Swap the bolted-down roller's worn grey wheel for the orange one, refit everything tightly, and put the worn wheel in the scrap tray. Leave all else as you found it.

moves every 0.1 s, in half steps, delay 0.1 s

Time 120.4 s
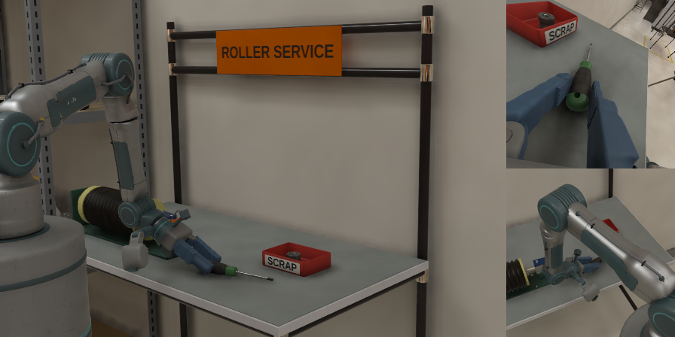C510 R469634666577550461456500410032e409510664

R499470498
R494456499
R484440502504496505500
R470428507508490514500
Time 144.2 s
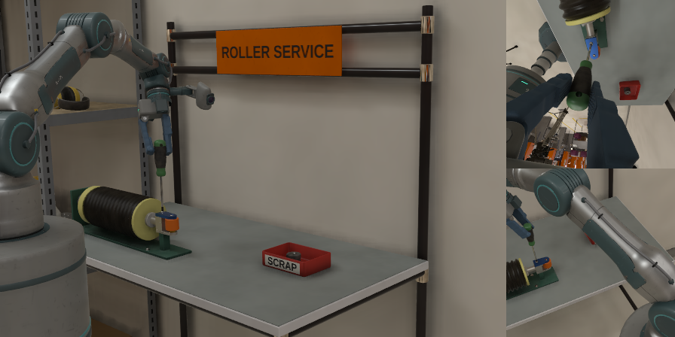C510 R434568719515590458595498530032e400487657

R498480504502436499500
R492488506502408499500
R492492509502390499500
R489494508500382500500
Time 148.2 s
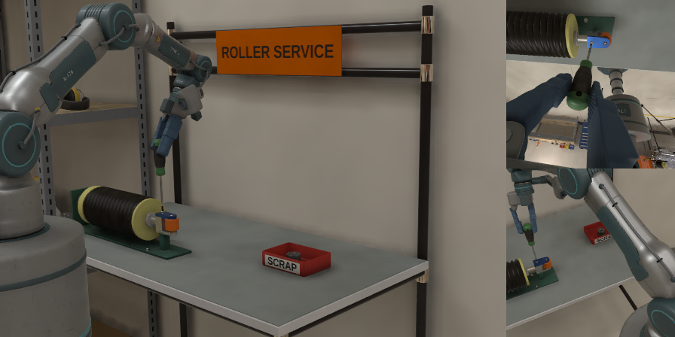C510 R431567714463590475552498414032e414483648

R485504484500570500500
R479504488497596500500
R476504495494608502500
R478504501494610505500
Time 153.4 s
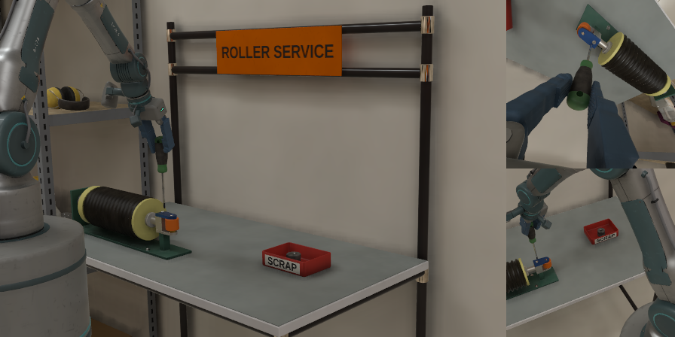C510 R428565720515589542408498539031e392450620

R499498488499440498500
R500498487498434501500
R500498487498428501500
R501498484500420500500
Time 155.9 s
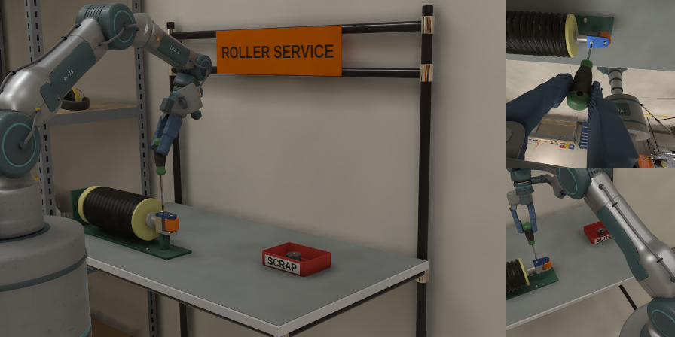C510 R431567714464590475553497415031e414483648

R492506486500540500500
R484504485500570500500
R479504488498594501500
R476504495494608502500
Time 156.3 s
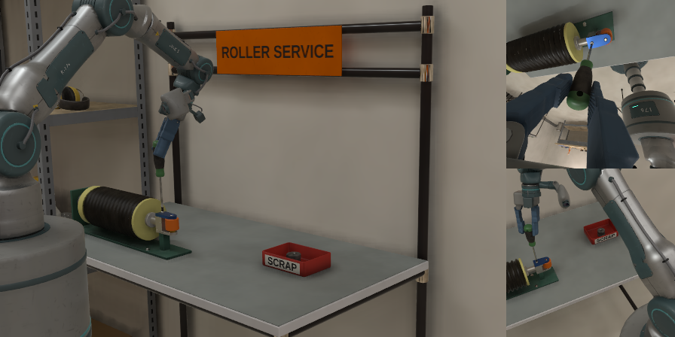C510 R429568713458590493518501402031e414475642

R478504501494612505500
R480504507494612505500
R483504510495610506500
R485504514495610506500
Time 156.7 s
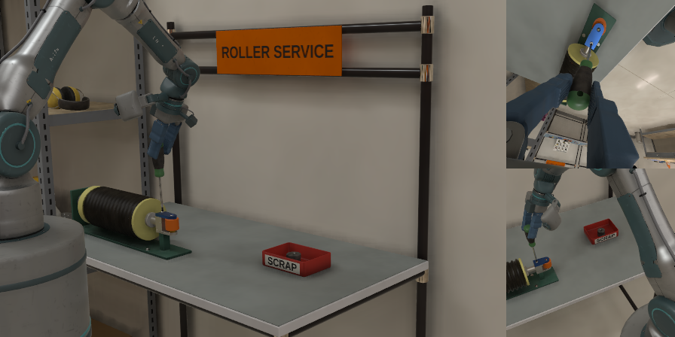C510 R426568715465590527441501420031e409461629

R488506514498608507500
R492504513499598506500
R497504512499584506500
R500504513500574507500
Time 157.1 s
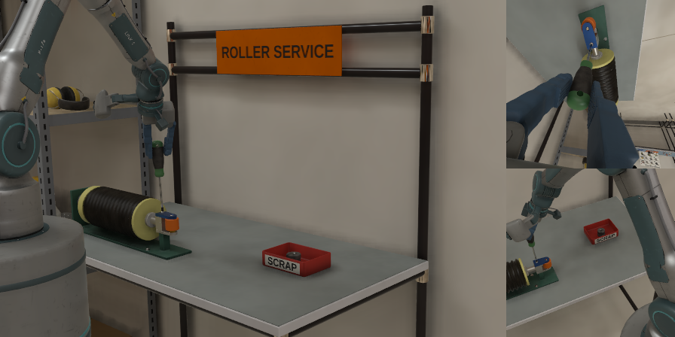C510 R425568718493590543402501482031e399453621

R501502512502564506500
R500502510504558505500
R500502510504554505500
R498502511504554505500
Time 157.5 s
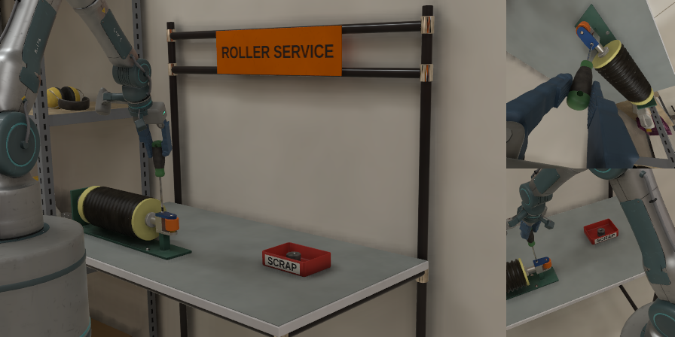C510 R426568720512590542404500528031e393451622

R498504511504556505500
R500504510504558505500
R504504512504566505500
R508504511504578505500
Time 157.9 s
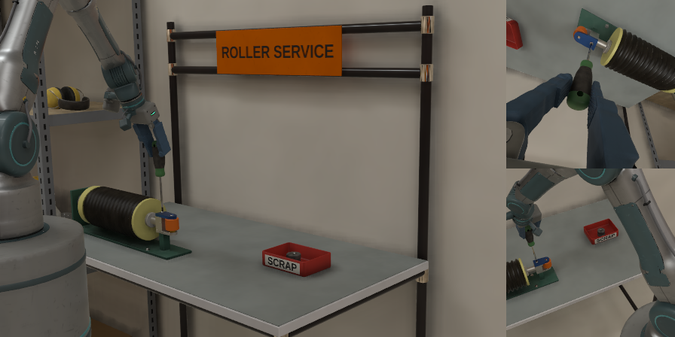C510 R427568722529590533424500565031e390453626

R513504510505590504500
R518504507506600501500
R522504503506608501500
R525504496506612498500
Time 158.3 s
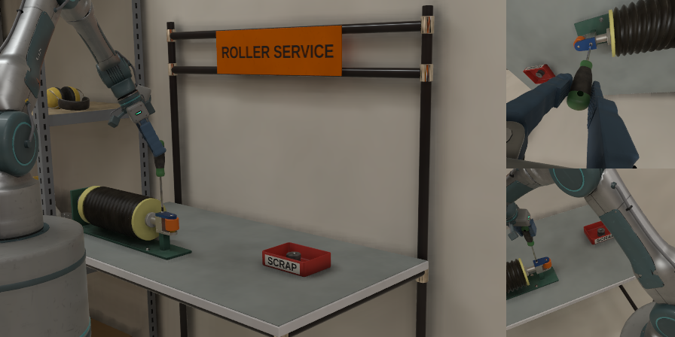C510 R430568724543590507482501598031e388460636

R526504491508612497500
R521504484506610495500
R518504481505610496500
R513504480504604495500
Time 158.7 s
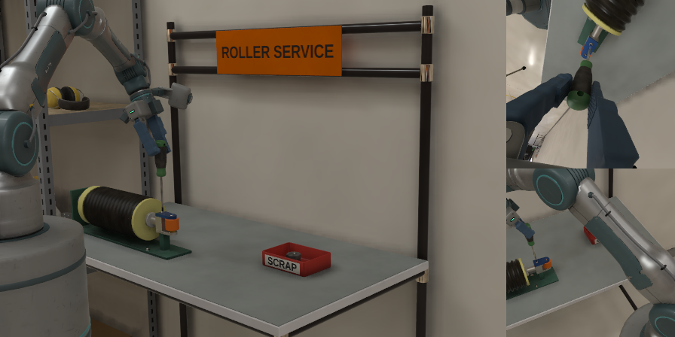C510 R434568722535590474559500581031e392474650

R507504480502592496500
R500504480501568494500
R498504484501542494500
R496504488499520496500
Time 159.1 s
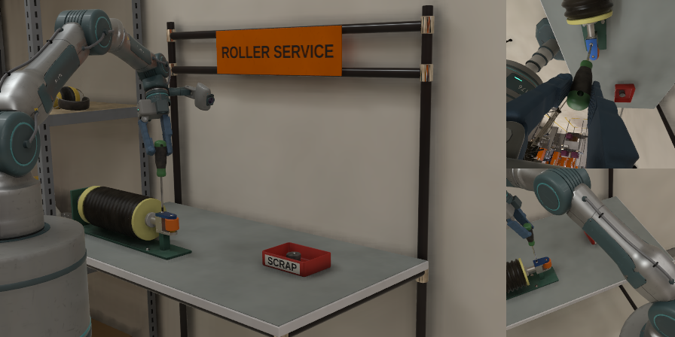C510 R435568719516590460594499534031e399485656

hold
hold
R500502497
R500494497497496500500
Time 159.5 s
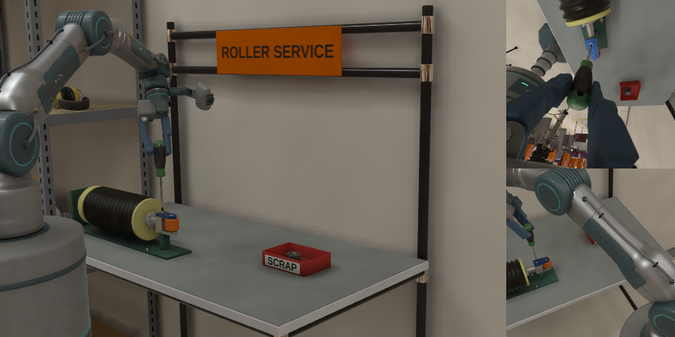C510 R434568718515590459596498529031e400486656

R500486497499488498500
R500482500500460500500
R500482503500430500500
R496488508502404499500
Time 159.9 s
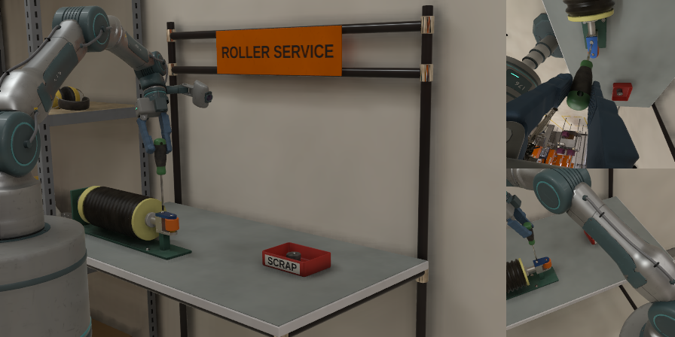C510 R435566719522590462588498547031e398483655

R493492510502388499500
R489494508500382500500
R486496505501382502500
R487496502501382502500
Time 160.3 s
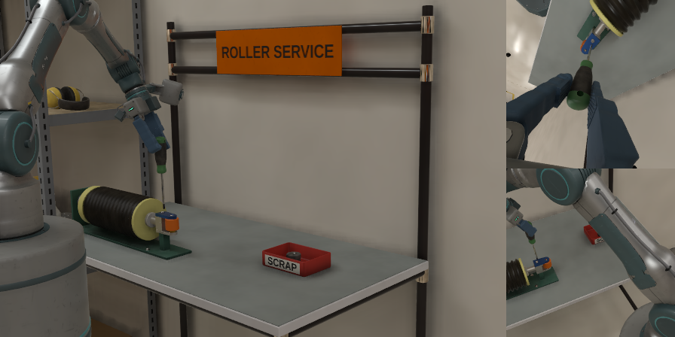C510 R433565721542589485537498593031e389468645

R486496498501384502500
R488494494501394502500
R488494491500404503500
R491496492500416503500
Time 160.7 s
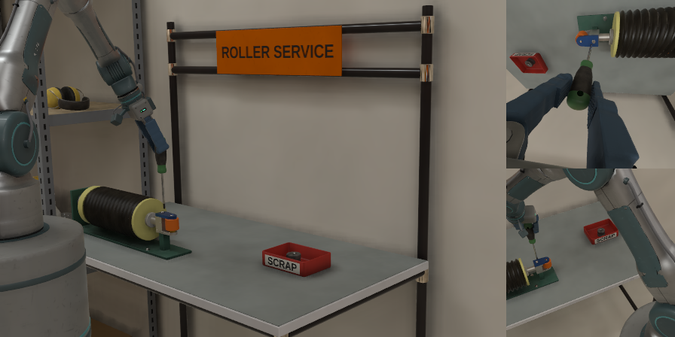C510 R430565722537589525447498585031e388455629

R494496492500428500500
R497496492500438500500
R498496491500444500500
R500496490500444500500
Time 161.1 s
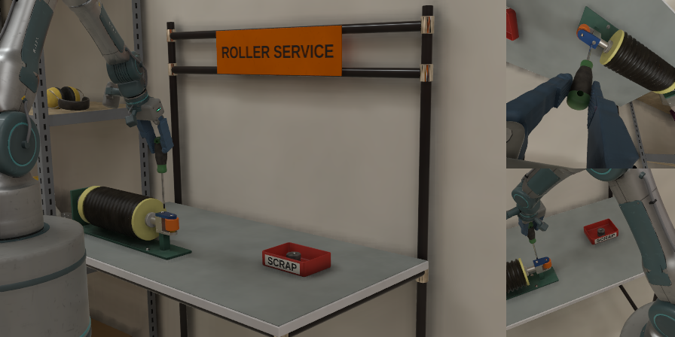C510 R429565720522590539415498552031e391451622

R499496488499444498500
R498498487497442500500
R498498487497436500500
R499498486498426501500
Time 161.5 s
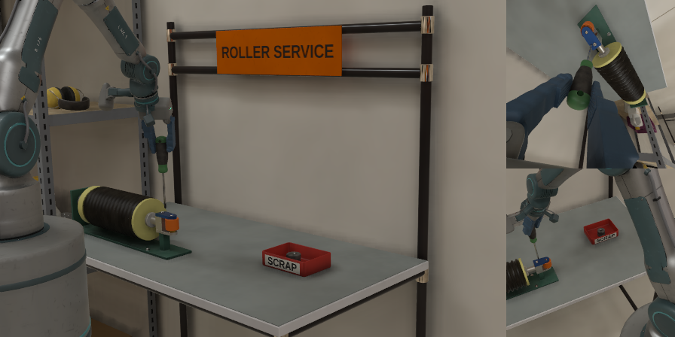C510 R428565718502590544400498508031e395450619

R501498484500418500500
R502498483500402500500
R507498482499388498500
R510498483497382500500
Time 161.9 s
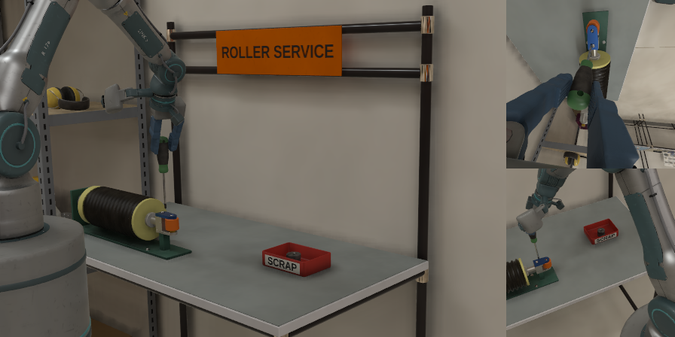C510 R428565715474590536416498445031e403454621

R512500483497380500500
R514500485499380498500
R518500487499382498500
R516498491499390498500
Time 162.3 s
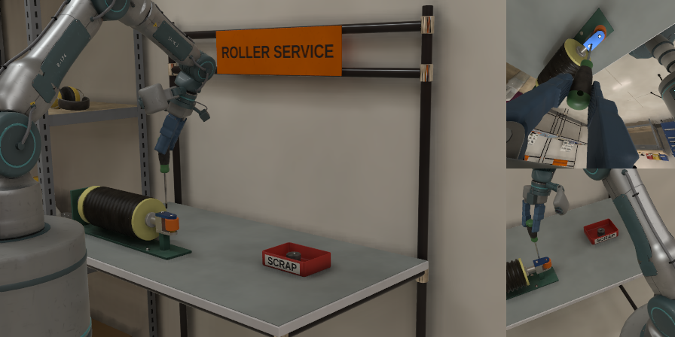C510 R432565712456590504488498401031e414467633

R514498495499402498500
R509498496499428498500
R505498496500456497500
R502498496500480497500
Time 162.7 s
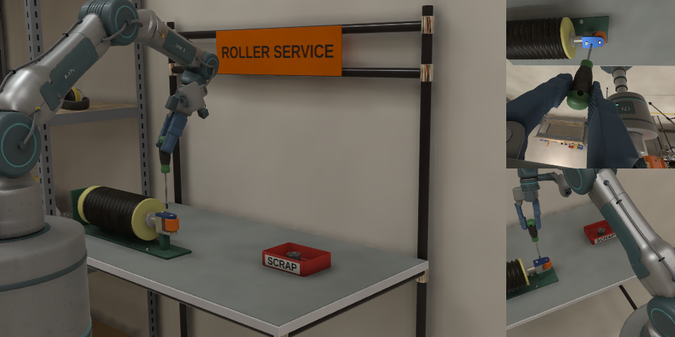C510 R435565712462589477548498412031e416480645

hold
R499498498
hold
hold
R496498501
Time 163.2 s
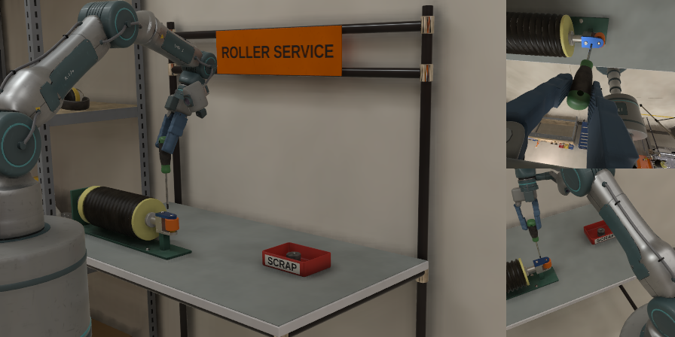C510 R435565712464590475553497415031e415481646

R483502508
R471506514502500499500
R474508512
R488510504503502500500
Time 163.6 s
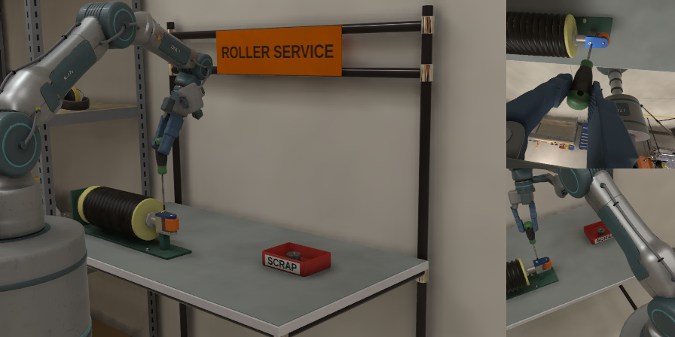C510 R432566714464590475553497415031e414482647

R495510494501516502500
R493508488500534500500
R488510487500558500500
R483510490496580501500
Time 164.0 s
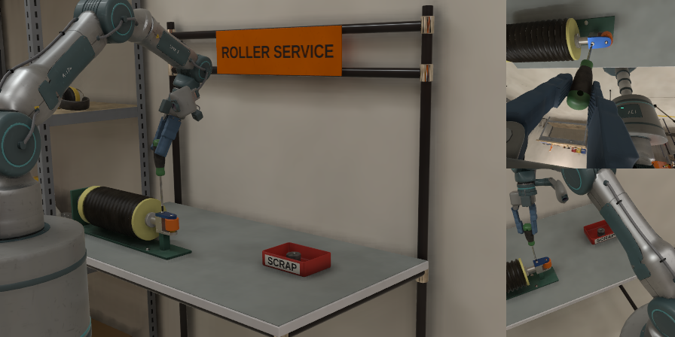C510 R430567714461591484538500407031e414479645

R481508494494592502500
R480508497494594502500
R483504500496596501500
R484504502497596502500
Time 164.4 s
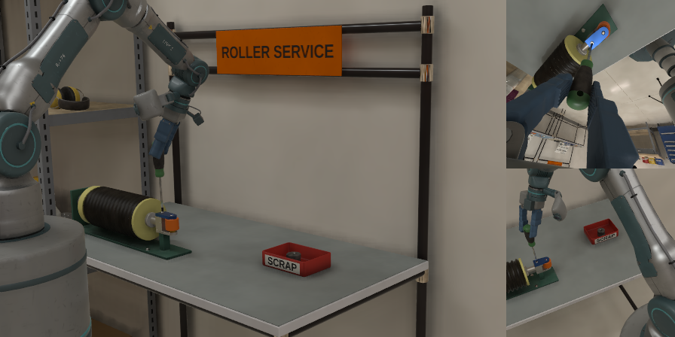C510 R427568714459590512473501404031e412467634

R486504508495594504500
R487504510496594505500
R490504513496594505500
R491504512498594507500
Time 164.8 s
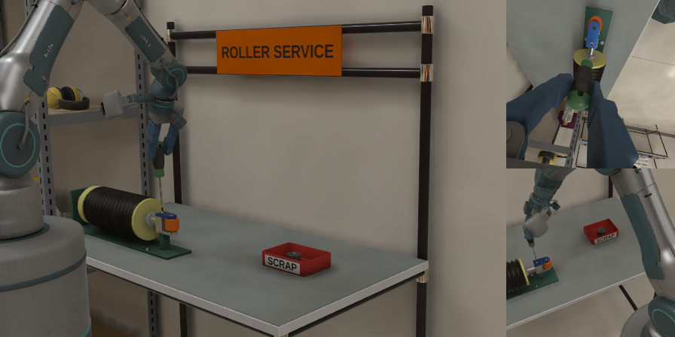C510 R425568717476590536417501444031e404456625

R494504512499586506500
R497502510500578507500
R500502510500570507500
R502502509502562506500
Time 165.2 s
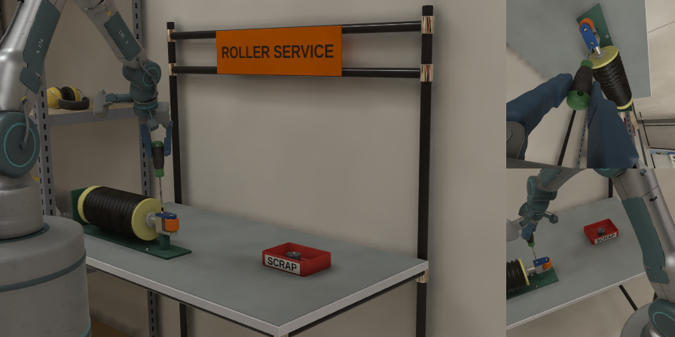C510 R425568720501590543400500502031e396452622

R500502507502554506500
R500502503504540505500
R500502500504528505500
hold
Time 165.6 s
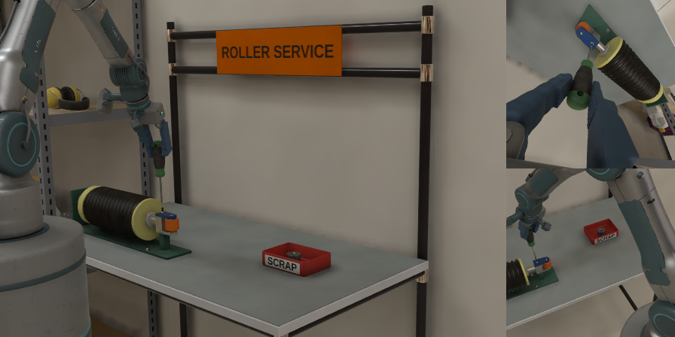C510 R426568721516590541407500536031e393452623

hold
hold
R495502504501512504500
R495502506501526504500
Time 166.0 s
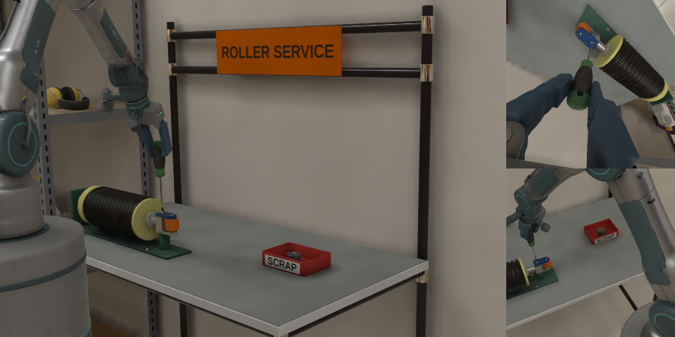C510 R427568721517590540408500539031e392452623

R496502508501542504500
R499502508504554505500
R502502506504566505500
R505502504504570505500
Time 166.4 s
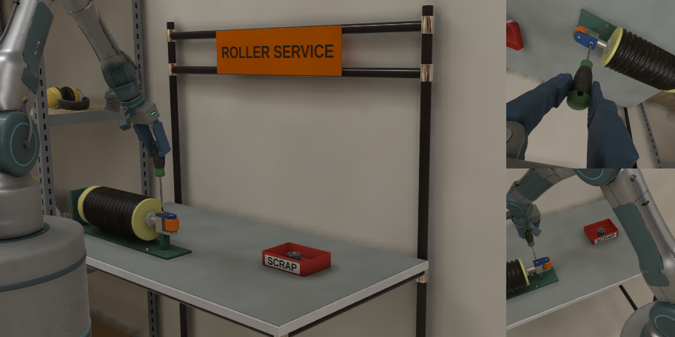C510 R427568723529590532425501566031e390453626

R507502500505560504500
R506502495505544504500
R505502494504526502500
R501504494
